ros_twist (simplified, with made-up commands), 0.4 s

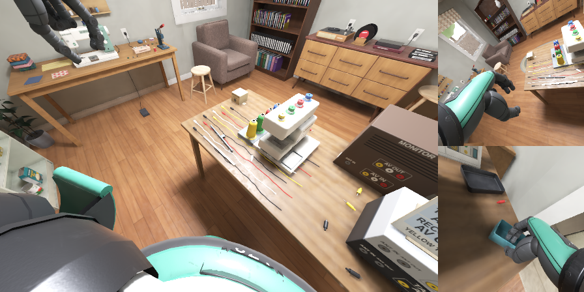R 8 -815 41, 1 0 -100, 23 -97 0, 14, tips 15 34 123, 24 63 125, 6 63 125, -10 40 65, -21 39 59. L 318 398 548, 13 0 -99, -99 0 -13, 40, tips 15 -19 125, 24 -74 126, 6 -74 125, -10 -40 66, -21 -40 59. Base. Head 20 48. Camera 93 27 645, 59 23 -77, 34 -94 -2

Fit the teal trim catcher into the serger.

right_twist: {linear: {x: 0.000, y: 0.000, z: 0.000}, angular: {x: 0.00, y: 0.00, z: 0.00}}
right_gripper: {position: 0.008}
right_thumb: {thumb_x: 0.000, thumb_y: 0.016, thumb_z: 0.001}
right_index: {index_x: 0.000, index_y: -0.016, index_z: -0.001}
right_middle: {middle_x: 0.000, middle_y: -0.014, middle_z: -0.001}
right_ring: {ring_x: 0.000, ring_y: 0.000, ring_z: 0.000}
right_little: {little_x: 0.000, little_y: 0.000, little_z: 0.000}
left_twist: {linear: {x: 0.000, y: 0.000, z: 0.000}, angular: {x: 0.00, y: 0.00, z: 0.00}}
left_gripper: {position: 0.040}
left_thumb: {thumb_x: 0.000, thumb_y: 0.000, thumb_z: 0.000}
left_index: {index_x: 0.000, index_y: 0.000, index_z: 0.000}
left_middle: {middle_x: 0.000, middle_y: 0.000, middle_z: 0.000}
left_ring: {ring_x: 0.000, ring_y: 0.000, ring_z: 0.000}
left_little: {little_x: 0.000, little_y: 0.000, little_z: 0.000}
cmd_vel: {linear: {x: 0.000, y: 0.000}, angular: {z: 0.000}}
head: {pan: 0.00, tilt: 0.00}
